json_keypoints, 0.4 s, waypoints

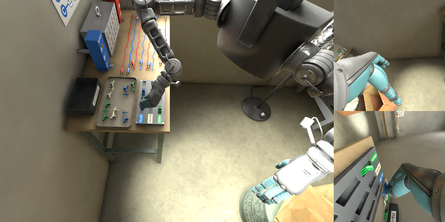R 549 -128 52, 62 -42 -66, 65 75 13, 0, tips 15 38 125, 17 51 125, 6 44 67, -10 41 60. L 424 394 187, 0 0 -100, -100 0 0, 96, tips 15 12 123, 21 -106 124, 4 -106 125, -13 -107 122. Camera 731 234 700, -35 -36 -87, -78 62 5
{"right": {"points": [474.4, -77.5, 131.8, 542.1, -135.7, 50.9, 555.1, -120.8, 53.6], "thumb": [14.8, 38.0, 125.0], "index": [16.7, 51.1, 125.4], "middle": [6.3, 44.3, 67.3], "ring": [-9.9, 41.2, 59.8]}, "left": {"points": [423.7, 393.7, 307.1, 365.8, 393.7, 187.0, 481.8, 393.6, 187.1], "thumb": [15.0, 12.0, 123.1], "index": [21.1, -105.6, 124.2], "middle": [4.0, -106.2, 125.3], "ring": [-12.6, -106.9, 121.5]}}

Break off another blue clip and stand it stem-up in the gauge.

{"right": {"points": [477.6, -79.1, 137.9, 541.4, -135.1, 52.5, 554.7, -120.4, 55.1], "thumb": [17.2, 45.0, 122.7], "index": [16.8, 49.5, 124.4], "middle": [6.3, 44.3, 67.5], "ring": [-9.9, 41.2, 59.9]}, "left": {"points": [423.6, 393.7, 306.9, 365.6, 393.8, 186.9, 481.6, 393.6, 186.9]}}
